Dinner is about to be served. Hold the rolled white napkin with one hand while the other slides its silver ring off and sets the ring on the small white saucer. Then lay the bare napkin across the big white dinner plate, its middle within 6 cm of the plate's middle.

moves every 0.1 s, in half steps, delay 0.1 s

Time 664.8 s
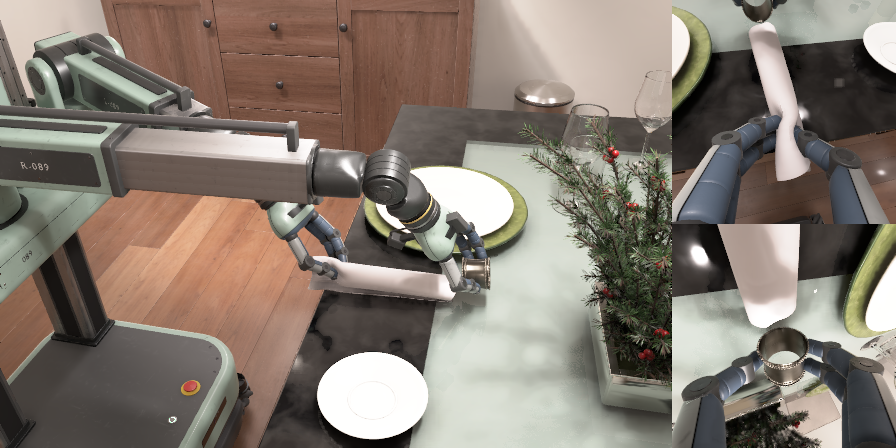C534 R549658442557581514518471594042t500470645i512530646m488528646e490607437 L491664457560574469454500411006t500512646i512490648m488488647e435616491

R476466434496500502500
R454458412492500506500
R434458400486502509500
R418466396485502511500
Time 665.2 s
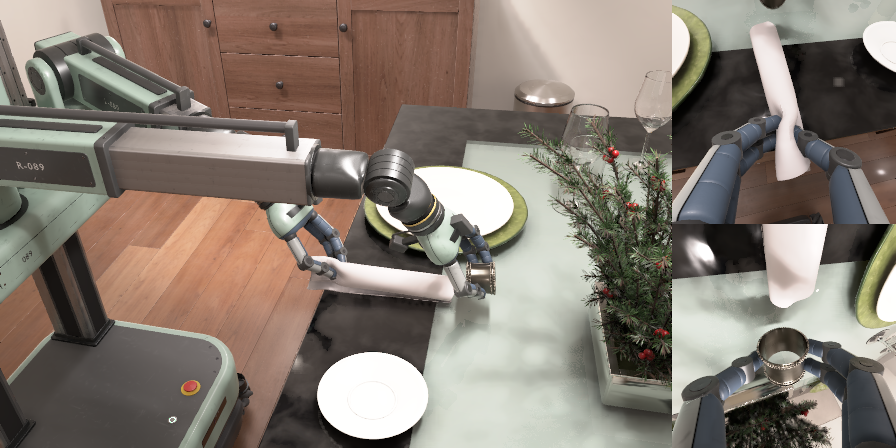C534 R546653431556582512518474595042t500470645i512530646m488528646e486602429 L491664457560574469454500411006t500512646i512490648m488488647e435616491

R404476400484502512500
R394486405483502514500
R389494408481502515500
R387498410481502515500
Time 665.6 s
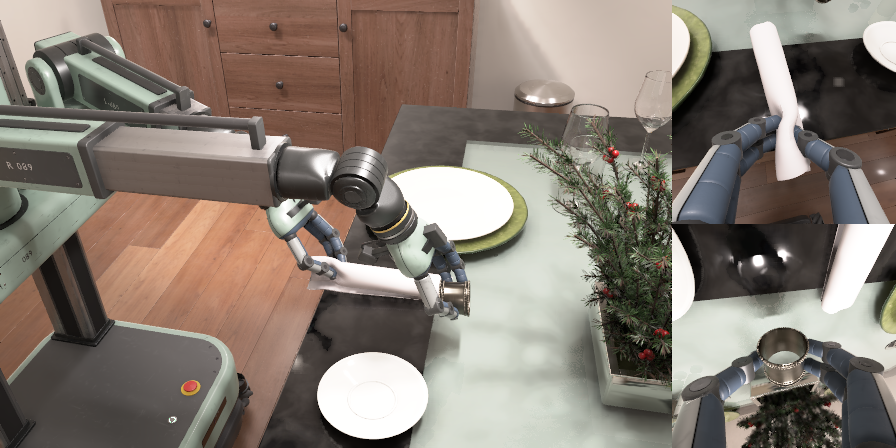C534 R530650415551586504521483596042t500470645i512530646m488528646e474598420 L491664457560574469454500411006t500512646i512490648m488488647e435616491

R389502411483502514500
R392508411483502514500
R405522414484502512500
R422538422487500512500
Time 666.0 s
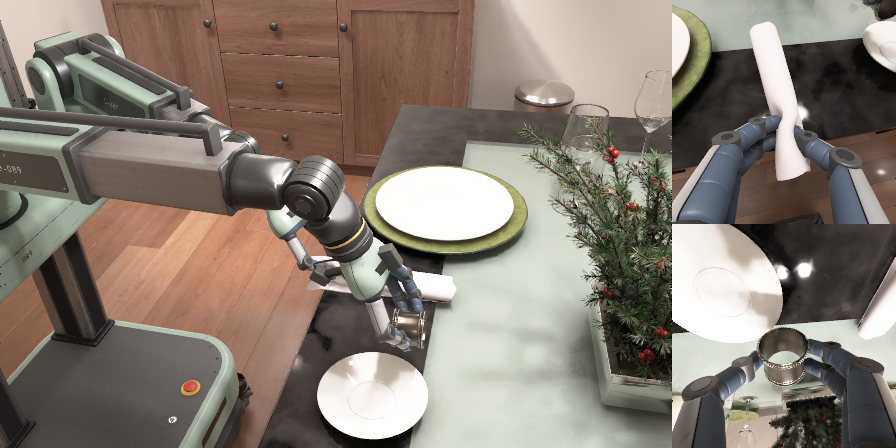C534 R513651401544590495523494597042t500470645i512530646m488528646e462597413 L491664457560574469454500411006t500512646i512490648m488488647e435616491

R448546438
R470542455
R484528476
hold
